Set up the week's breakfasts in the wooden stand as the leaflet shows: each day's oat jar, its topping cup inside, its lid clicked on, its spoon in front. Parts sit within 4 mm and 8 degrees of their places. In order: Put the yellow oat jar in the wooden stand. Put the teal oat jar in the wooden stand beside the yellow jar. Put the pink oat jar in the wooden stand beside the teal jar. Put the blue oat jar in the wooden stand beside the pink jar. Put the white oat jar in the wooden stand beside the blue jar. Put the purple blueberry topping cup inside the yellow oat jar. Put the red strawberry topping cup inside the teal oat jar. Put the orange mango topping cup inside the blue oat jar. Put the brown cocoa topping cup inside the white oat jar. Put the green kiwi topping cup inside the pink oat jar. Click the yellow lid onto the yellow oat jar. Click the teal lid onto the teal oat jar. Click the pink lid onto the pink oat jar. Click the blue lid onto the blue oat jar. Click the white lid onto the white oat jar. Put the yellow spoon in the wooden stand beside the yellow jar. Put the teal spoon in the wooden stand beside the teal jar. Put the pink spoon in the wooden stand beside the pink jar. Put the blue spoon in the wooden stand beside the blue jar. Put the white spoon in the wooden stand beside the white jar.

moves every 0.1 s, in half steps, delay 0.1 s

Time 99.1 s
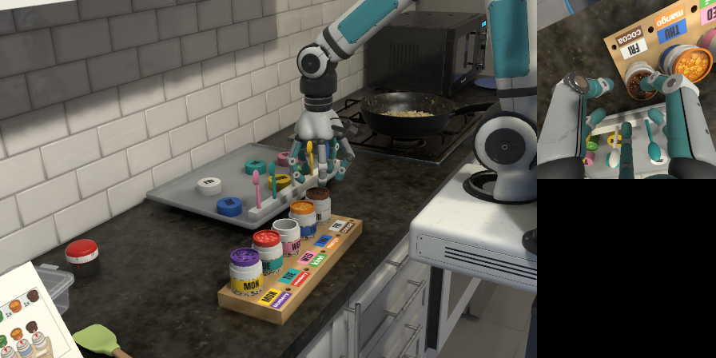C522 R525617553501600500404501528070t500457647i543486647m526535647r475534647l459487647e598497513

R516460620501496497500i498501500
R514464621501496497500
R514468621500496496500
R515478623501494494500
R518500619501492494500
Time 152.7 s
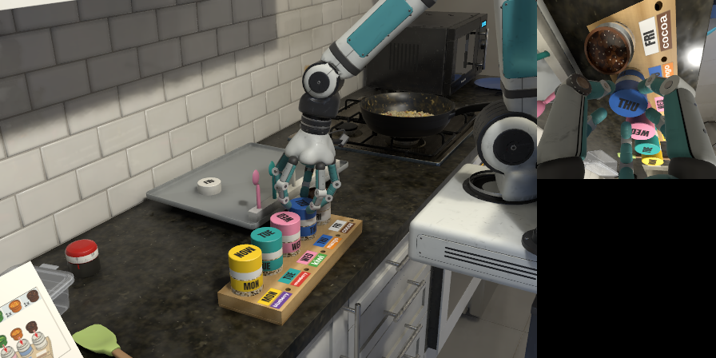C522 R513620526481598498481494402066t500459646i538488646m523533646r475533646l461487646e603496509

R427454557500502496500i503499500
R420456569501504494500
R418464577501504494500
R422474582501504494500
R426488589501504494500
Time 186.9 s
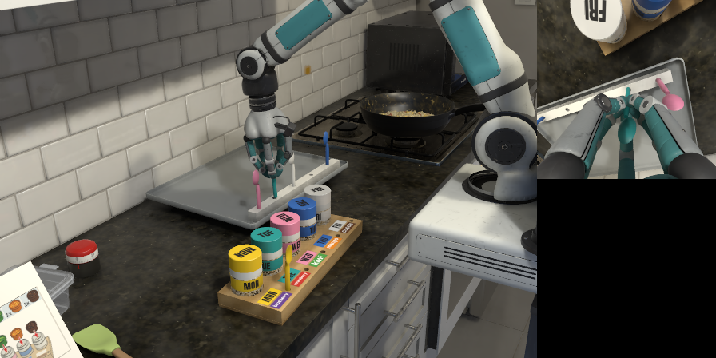C522 R500616560510599501404510527004t500491647i509497648m506509647r494509646l491497647e577503522

R538444436500414500500
R536456433500406500500
R533468432499404498500
R529476430499406498500
R528482428499406498500
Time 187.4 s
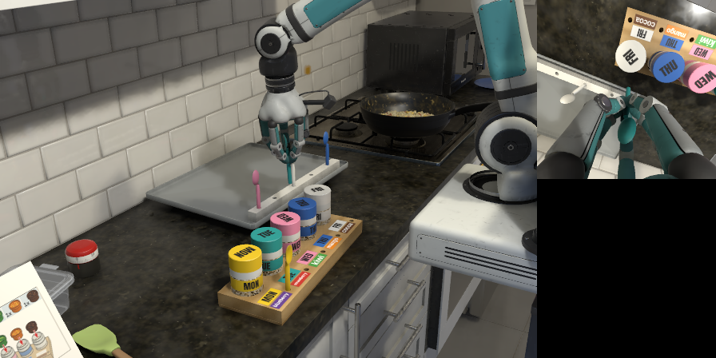C522 R508604545507599508412510454004t500491647i509497648m506508647r494509646l491497647e592498513

R528490428499404498500
R525496427497404499500
R521502428498406501500
R518510427500406500500
R514518425500406500500
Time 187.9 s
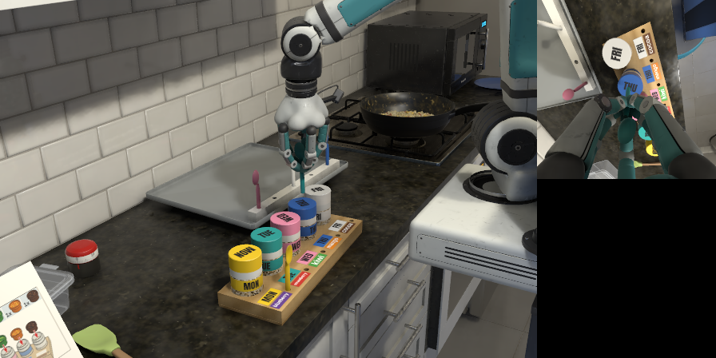C522 R514602524498599511482510402004t500491647i509497648m506508647r494509646l491497647e607496508

R510524425497406499500
R505534426497404499500
R501544426500406500500
R495556428500410500500
R492562434497416499500
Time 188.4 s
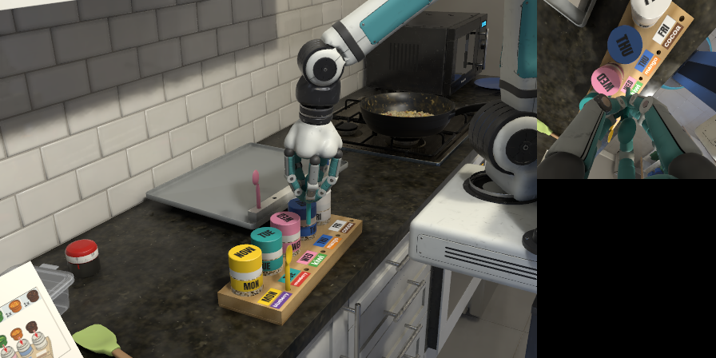C522 R516610503491599506566511426004t500491647i509497648m506508647r494509646l491497647e609496508

R492554450497436499500
R494540468498460501500
R496520486498480501500
hold
Ri483506489m491487491r507491494
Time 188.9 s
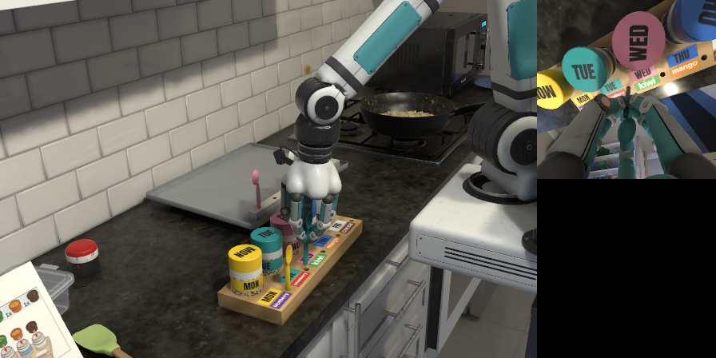C522 R514623491490599501594510468004t500491647i509497648m506508647r494509646l491497647e598497506

hold
R503500501
R503500501495504496500
R500502500493506493500
R498504501496504493500
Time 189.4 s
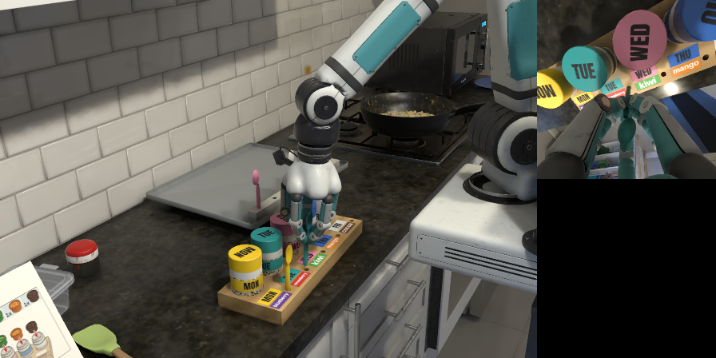C522 R514623491491600499594508467004t500491647i509497648m506508647r494509647l491497648e598497506

R501508502
R503508501
R503508501t500508496m492486490l514503492
R501508502
R501510502
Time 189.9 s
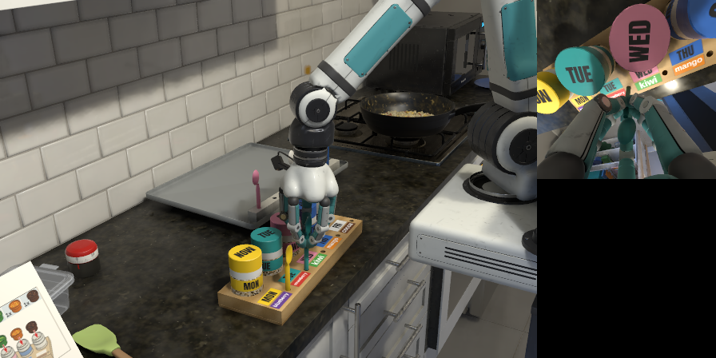C522 R514625490494600497594505466004t500491647i509497648m506508647r494509647l491497648e595497505

R501510502
R503510501
R503510501
R503508501
R501508502
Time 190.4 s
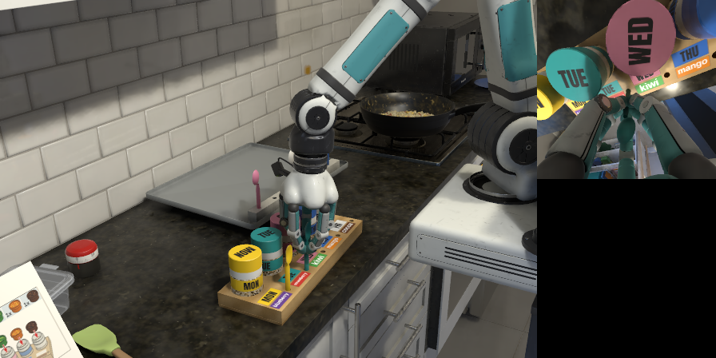C522 R514628490494600497594505466004t500491647i509497648m506508647r494508647l491496648e592498505

R501510502
R501510502
R503508501
R503504501
hold
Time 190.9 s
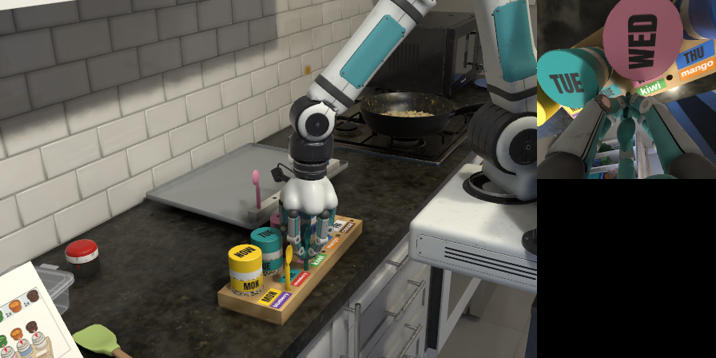C522 R513631491494600497594505466004t500491647i509497648m506508647r494508647l491496648e590498505

hold
R501498502
hold
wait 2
R503502501t500505497i489503494m495492495r504495497l508503496
Rt500501499i498501499m499499499r501499499l501501499
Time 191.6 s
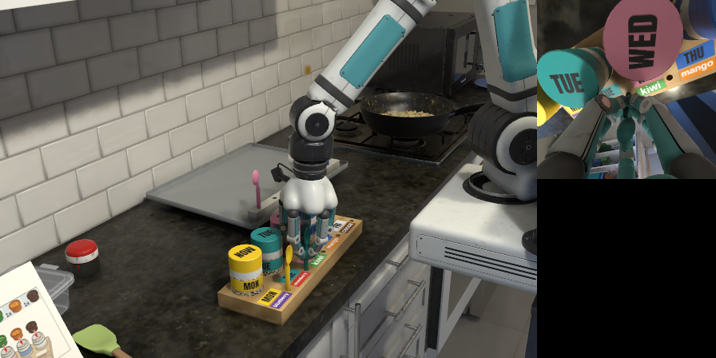C522 R513631491494600497594505466004t500490647i509497648m506508647r494508647l491496648e590498505

R504502502t500499500i501500500m500501500r500501500l499500500
Rt500499500r499501500l499500500
R503502501t500499500i501500500l499500500
Rt500499500m501501500r499501500l499500500
R503496501t500496499i504499499m503503499r498503499l496499499
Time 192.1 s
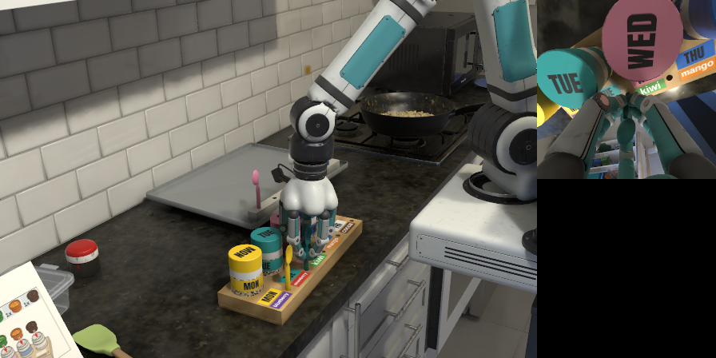C522 R513631491494600497594505466008t500488647i511496649m507510647r492510647l489496648e590498505

R503490501t500492499i508498498m505506499r496506499l492498498
R501482502t500490500i509497499m506508500r495508500l491497499
R501474502t500490500i510496499m506509500r493509500l490497500
R501462502t500487500i510496500m506509501r493509501l490497501
R501452502500502500500t500489500i511496500m507509500r493510500l490497500
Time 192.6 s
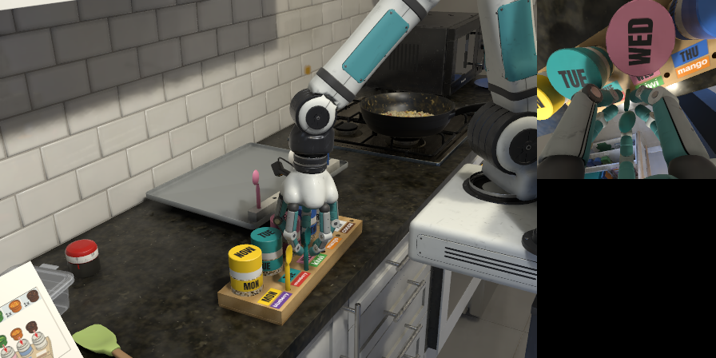C522 R513627491494600497594505466030t500476647i521493647m513518646r486519646l479493647e593498505

R500442507500508500500t500493500m505506500r495507500l492498500
R498436520500518500500r498503500
R491446546502542499500
R484458572503568498500i501500500m500501500
R475468589502586496500
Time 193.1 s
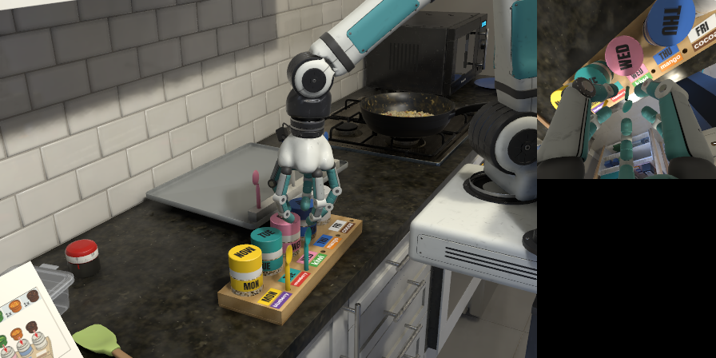C522 R512612498494600500583505444049t500468646i530490647m519525646r481526646l469490647e602496507

R470470595501596497500
R466474597502598496500
R465480595502598496500
R463486592501598497500
R463490584501598497500
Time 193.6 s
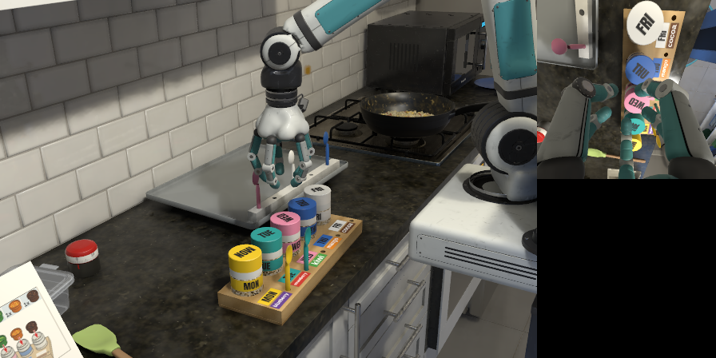C522 R503605523499600503506504400049t500468646i531490647m519526646r481526646l469490647e595497509

R465496576501598497500
R468500570501598497500
R471502563501594497500
R475504558499588498500
R477500550499568498500
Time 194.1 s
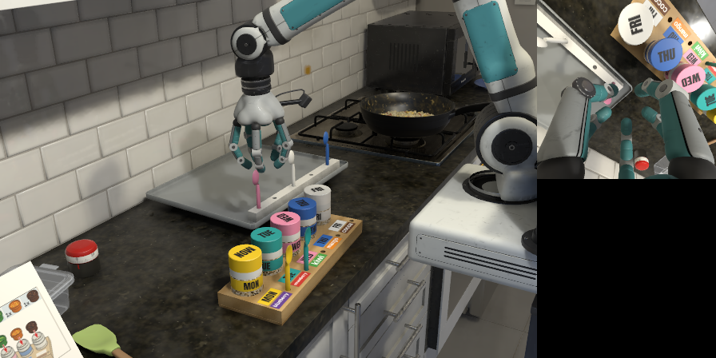C522 R493605543505600501425504434049t500468646i531490647m519526646r481526646l469490647e581501516

R482496542500544500500
R490496522501522502500
R498498508
hold
R504498500500500500500
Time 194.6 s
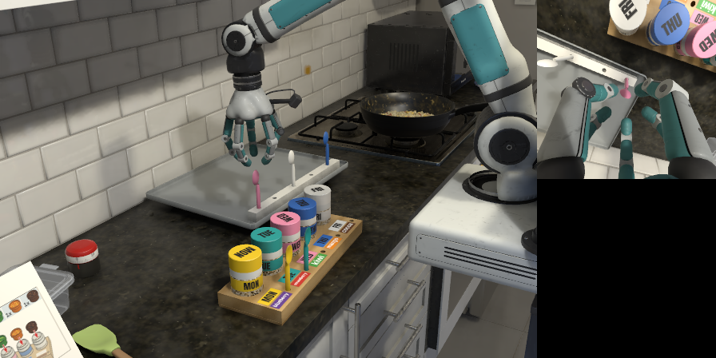C522 R489605550505600499409504459049t500468646i531490647m519526646r481526646l469490647e576503520

R504498500
R503500501t500501500i498501500m499499500r501499500l502500500
R503510501t500505500i495502500m497496500r503496500l505501500
R503520501i495502500
R506524501t500505500i494502500m497496500r503496500l505502500
R503526501t500505500i494502500m497496500r503496500l505502500
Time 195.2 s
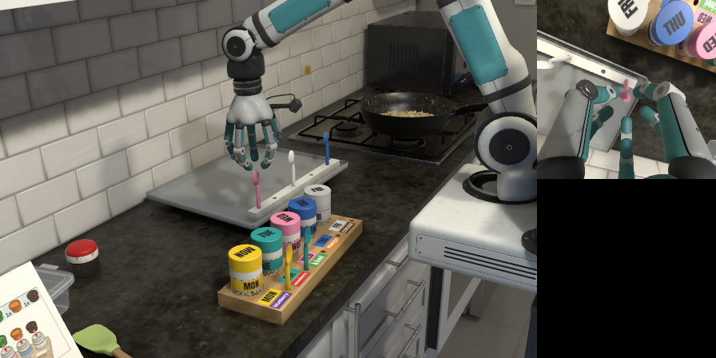C522 R490608550505600499409504459040t500472646i526492647m516523647r483523647l473491647e575504520

R503536501t500505500i494502500m497496500r503496500l505502500
R503548501t500505500i494502500m497496500r503496500l505502500
R503548501t500505500i494502500m497496500r503496500l506502500
R503540501t500505500i494502500m497496500r503496500l506502500
R503530501t500505500i494502499m497496500r503496500l506502499
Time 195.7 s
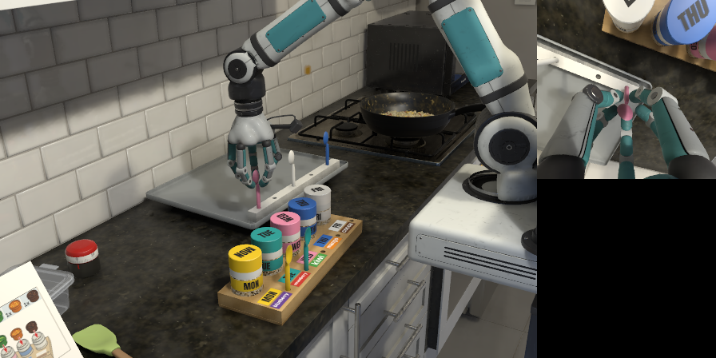C522 R490620550505600499409504459026t500480647i518494647m512517647r487517647l481494647e570506521

R504520500t500505500i494502499m497496500r503496500l506502499
R504512500t500505500i494502500m497495500r503496500l506501500
R503510501t500505500i495501500m497495500r503495500l505501500
R503506501t500505500i495502500m497495500r503495500l505501500
R503504501t500505500i493502502m496495500r504495500l506502500
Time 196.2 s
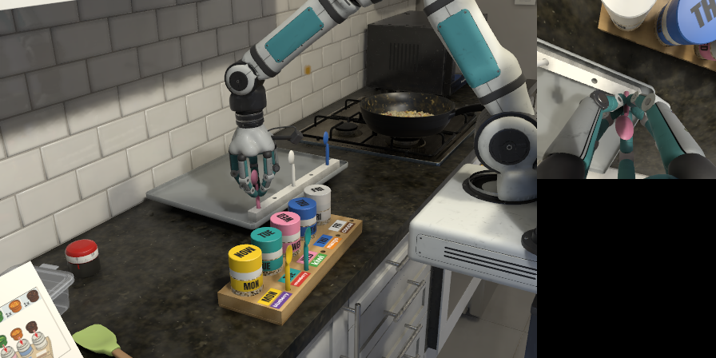C522 R490625550505600499409504459012t500487647i511497647m508511647r492511647l488496647e568507522

Rt500506499i493502501m496495499r504495499l506502500
R503500501t500507499i498500497m498497499r501499499l501500499
Rt500503499i495501496m497497498r503497498l505502498
Rt500505496i488503494m494493495r506492495l510503494
R503500501t500508495i484505493m492488492r509488492l515505492
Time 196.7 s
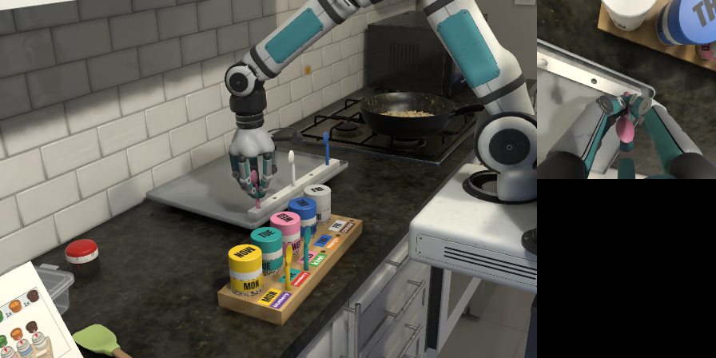C522 R490625550505600499409504459006t500490648i510497649m507509648r493510648l490497648e568507522

R503500501500502500500t500510494i481506491m490486490r510487491l516505490
Rm491487491l516506490
hold
R503498501
R503492501
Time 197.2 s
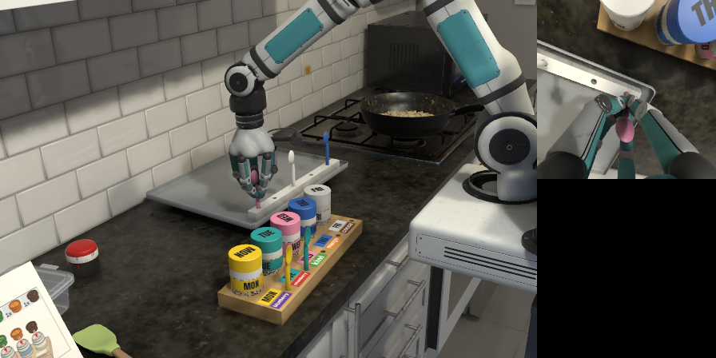C522 R490625550505600499409504460004t500491647i509498651m506508648r494509648l491497648e567508522

R503476501
R503456498500506500500
R513444480500530500500
R527440460500556500500
R538442443500578500500
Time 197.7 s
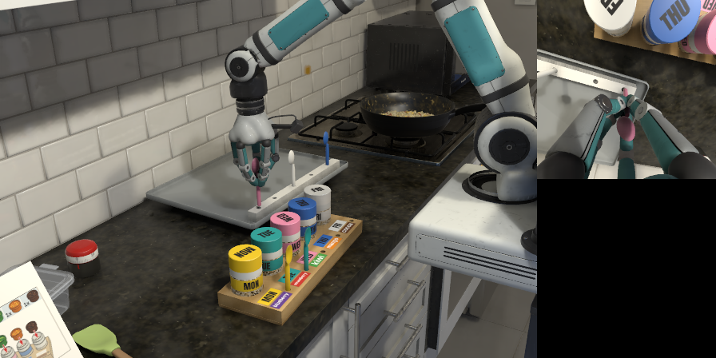C522 R491616547505600498403504475004t500491647i508498651m506508648r494509648l491497648e572505520

R542446436498590501500
R545456436498594501500
R546462438499594498500
R545470444499594498500
R543480447500592500500t500509495i482507490r509487491
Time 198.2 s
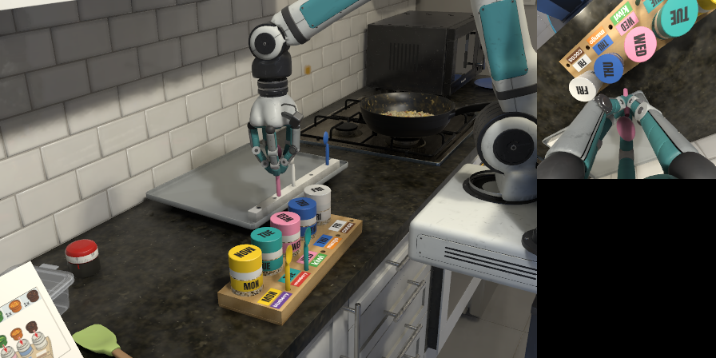C522 R502604529502600495417504556004t500491647i508498651m506508648r494509648l491497648e590498512

R543490452498590501500
R541498456497590499500
R537506461497590499500
R533516463500590500500
R533524465500590500500
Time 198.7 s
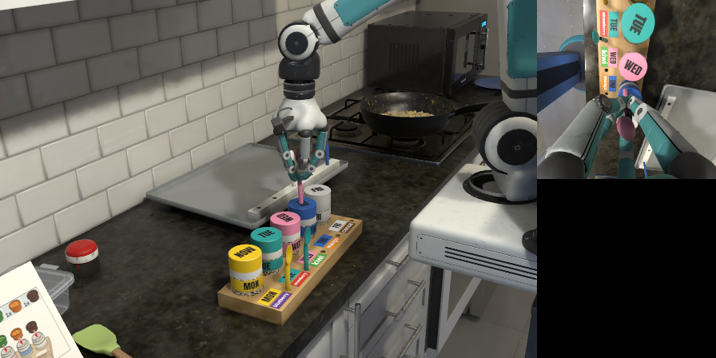C522 R513603517497600496489504599005t500491647i508498651m506508648r493509648l491497648e605496508

R531532471497590499500
R527538476498588501500
R526548477500586500500
R524554478500586500500
R520554483500570500500
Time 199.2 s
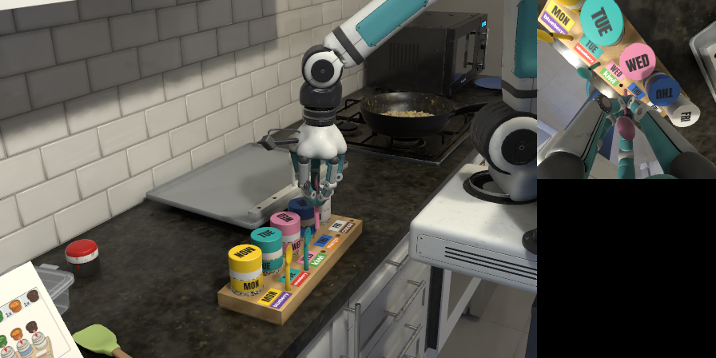C522 R520614509495600499567504574005t500491647i508498651m506508648r493509648l491497648e609496508

R519546488498550501500
R512528493498528501500
hold
hold
hold
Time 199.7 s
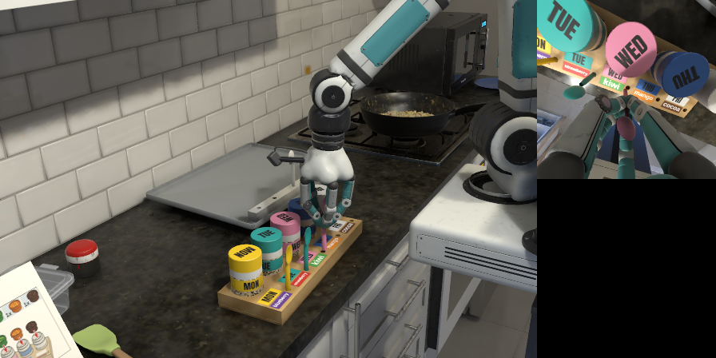C522 R523623506495600500587505549004t500491647i508498651m506508648r493509648l491497648e605496508

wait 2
R502500503504498502500
R502502503510496505500
Rt500508495i482508489m490487490l516507489
R503504501504498502500
R501506502
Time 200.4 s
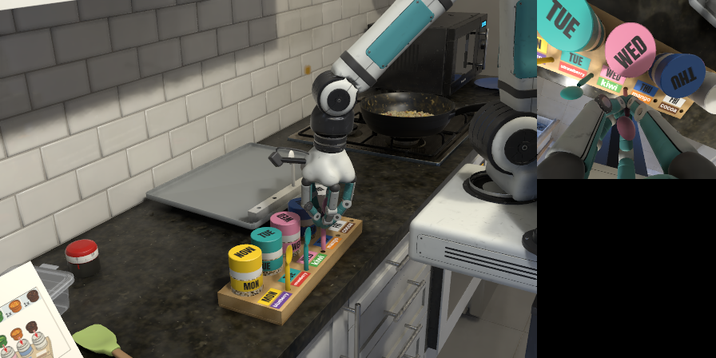C522 R523623507492600505586504551005t500491647i508498651m506508648r493509648l491497648e606496508

R501508502
R501508502
R501510502
R501510502
R503510501
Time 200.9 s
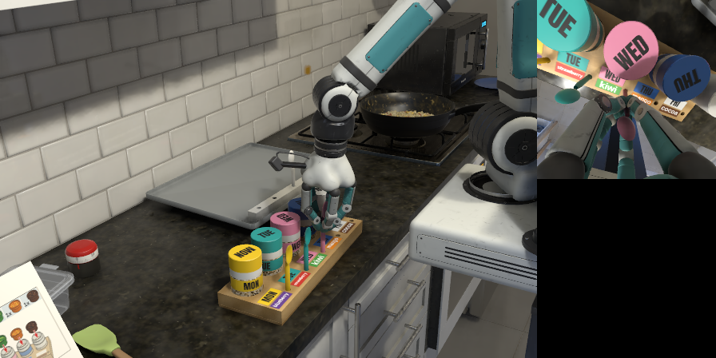C522 R523626507492599506585504552005t500491647i508498651m506509648r493509648l491497648e604496508

R503510501
R501510502
R502510503
R504510502t499507496l515507490
R503508501
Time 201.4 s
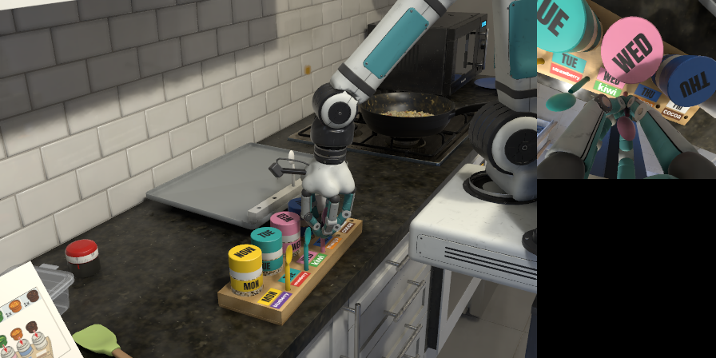C522 R523629507492600506586504552005t500491647i508498651m506509648r493509648l491497648e602496508

R501508502
R501506502
hold
hold
R503502501500502500500t500504498i489504494m495492495r506492495l510504495
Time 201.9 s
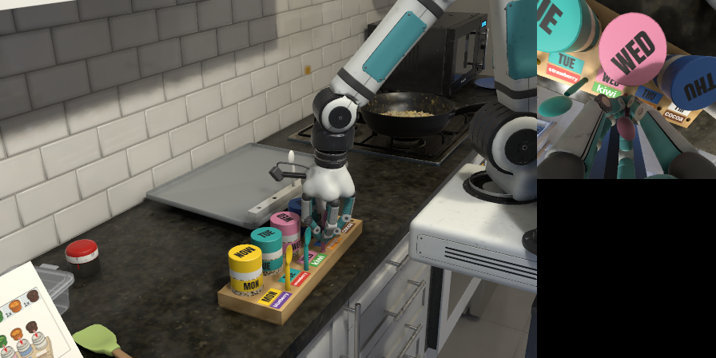C522 R523631507492599506585504552004t500491647i508498651m506509648r493508648l490497648e600496507

Rt500501500i498501499m499499499r501499499l502501499
Rt500499500i501500499m500501500r500501500l499500500
Ri501500498m500501500r499501500
Rt500499500i501500498l499500500
R501500502t500499499i501500498m500501499r499501499
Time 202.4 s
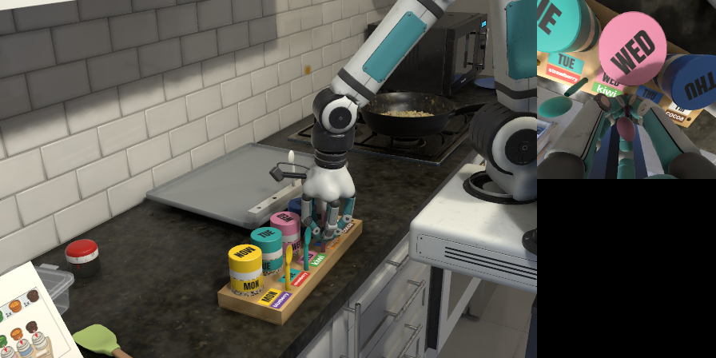C522 R523631507492599506586504551008t500489647i510497650m507510648r492510648l489496648e600496507

R501496502t500496499i504499498m502503499r498503499l496499499
R501490502t500492499i510497497m505506499r496506499l492498498
R501480502t500490500i510496498m506507499r495507499l491497498
R503472501t500490501i510496500m506508500r495508500l490497500
R503464501t500490500i510496500m506508500r495508500l490497500
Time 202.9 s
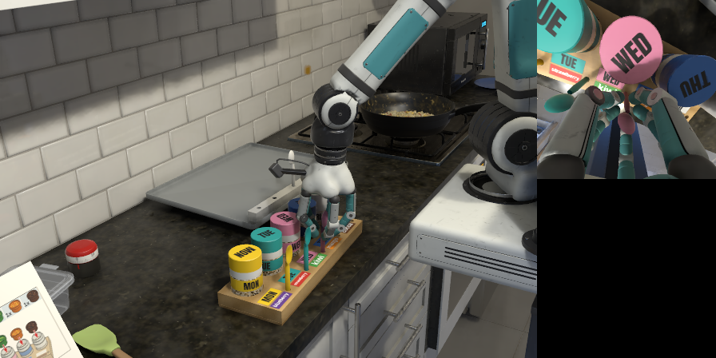C522 R523628507492599506586504551024t500480646i519495646m511516646r488516646l482494646e602496508

R502454503t500489500i510496500m506509500r494509500l490497500
R503446508i508497500m505507500l492497500
R504442521t500496500
R509452549
R513464577499498498500
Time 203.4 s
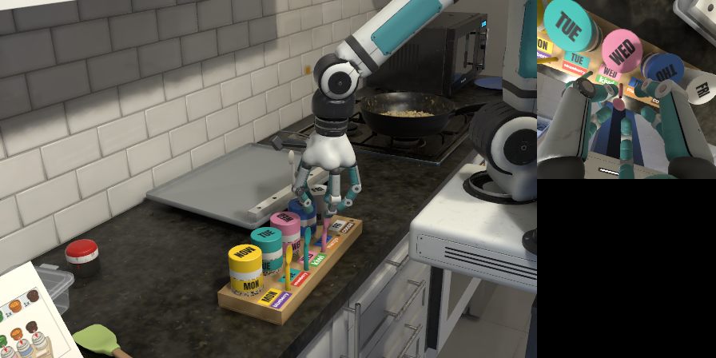C522 R523615510491599506586505551048t500468647i530490647m518526646r482525646l470490647e612496508

R515472599
R516474613500496500500
R517476617502494499500
R518482619502494499500
R516488620501492497500
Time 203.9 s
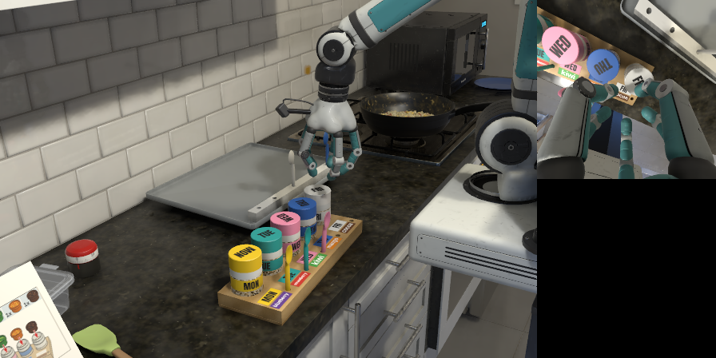C522 R527607538492600504584505554048t500468647i531490647m519526647r481526646l469490647e617496505

R514492621501486497500
R513496619500478496500
R513500619500472493500
R512500620500470493500
R511496618500472493500
